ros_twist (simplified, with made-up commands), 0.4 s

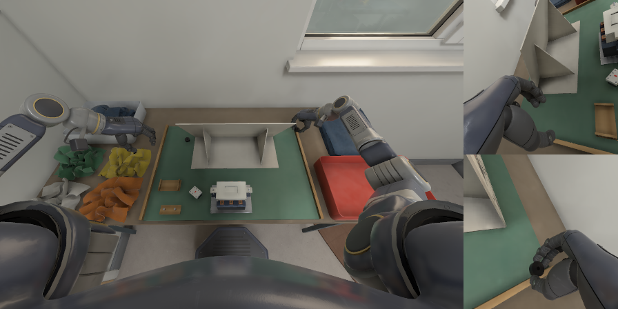R 631 -340 869, 0 0 -100, 76 65 0, 19, tips 15 30 124, 24 65 125, 6 64 125, -9 40 59, -21 40 53. L 422 316 1022, 0 -2 -100, -56 83 -1, 47, tips 15 -15 124, 24 -78 125, 6 -78 125, -10 -41 65, -22 -39 59. Base. Head 0 58. Camera 103 0 1474, 53 0 -85, 0 -100 0

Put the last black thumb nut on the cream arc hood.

right_twist: {linear: {x: -0.205, y: -0.012, z: 0.151}, angular: {x: 0.01, y: 0.00, z: 1.04}}
right_gripper: {position: 0.004}
right_thumb: {thumb_x: 0.000, thumb_y: 0.006, thumb_z: -0.001}
right_index: {index_x: 0.001, index_y: -0.003, index_z: 0.000}
right_middle: {middle_x: 0.000, middle_y: -0.006, middle_z: -0.002}
right_ring: {ring_x: -0.002, ring_y: 0.003, ring_z: -0.005}
right_little: {little_x: -0.001, little_y: 0.001, little_z: -0.002}
left_twist: {linear: {x: 0.196, y: 0.162, z: -0.016}, angular: {x: -0.02, y: -0.02, z: 0.28}}
left_gripper: {position: 0.038}
left_thumb: {thumb_x: 0.001, thumb_y: -0.013, thumb_z: 0.000}
left_index: {index_x: 0.000, index_y: 0.010, index_z: 0.000}
left_middle: {middle_x: 0.000, middle_y: 0.009, middle_z: 0.000}
left_ring: {ring_x: 0.000, ring_y: 0.000, ring_z: 0.000}
left_little: {little_x: 0.000, little_y: 0.000, little_z: 0.000}
cmd_vel: {linear: {x: 0.000, y: 0.000}, angular: {z: 0.000}}
head: {pan: 0.00, tilt: 0.00}
